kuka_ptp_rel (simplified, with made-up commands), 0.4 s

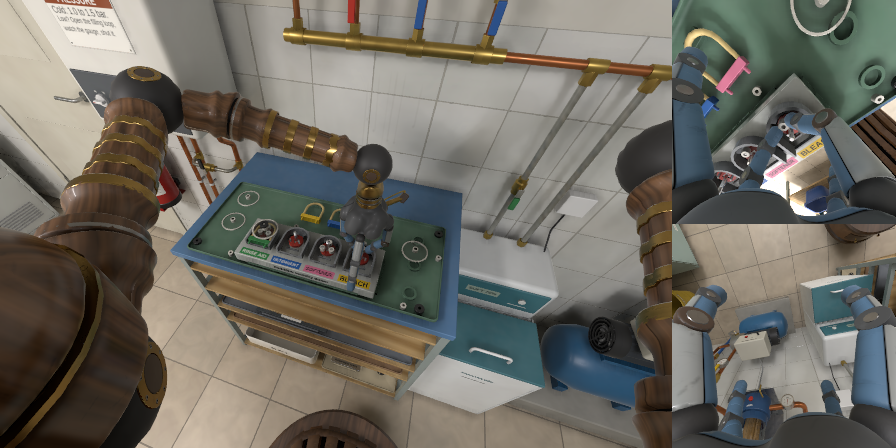R joints 1 96 83 95 -96 -96 -130, 516 -706 259, 0 0 -100, 84 54 0, 195, tips 0 -110 179, 109 0 179, 0 109 179, -109 0 179. L joints 38 97 -106 117 -92 72 -11, 583 101 77, 0 -1 -100, 1 -100 1, 11, tips 0 15 178, 129 0 170, 0 -16 179, -130 0 170. Torso joints 347. Base. Camera 112 24 710, 63 21 -75, 32 -95 0

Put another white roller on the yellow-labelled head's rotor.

L: PTP_REL {A1 -0.24, A2 -0.60, A3 -0.79, A4 -0.30, A5 -0.83, A6 -0.45, A7 0.12}
L: GRIP(0.0)
